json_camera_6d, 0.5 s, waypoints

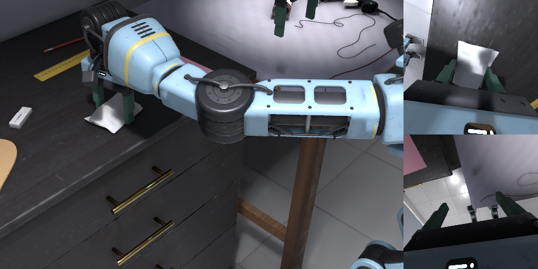R 212 -255 1330, -2 78 62, 68 -44 59, 110. L -183 -47 1238, 0 80 61, -86 -31 41, 64. Camera 780, 2 -78 -62
{"right": {"position": [0.212, -0.255, 1.330], "rotation": [-0.735, -0.434, 0.522, 0.678, -0.443, 0.587], "gripper": 0.110}, "left": {"position": [-0.183, -0.047, 1.238], "rotation": [-0.510, 0.521, -0.684, -0.860, -0.307, 0.407], "gripper": 0.064}}

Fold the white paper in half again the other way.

{"right": {"position": [0.211, -0.255, 1.330], "rotation": [-0.735, -0.433, 0.522, 0.678, -0.444, 0.586], "gripper": 0.110}, "left": {"position": [-0.184, -0.044, 1.241], "rotation": [-0.510, 0.525, -0.681, -0.860, -0.327, 0.392], "gripper": 0.064}}
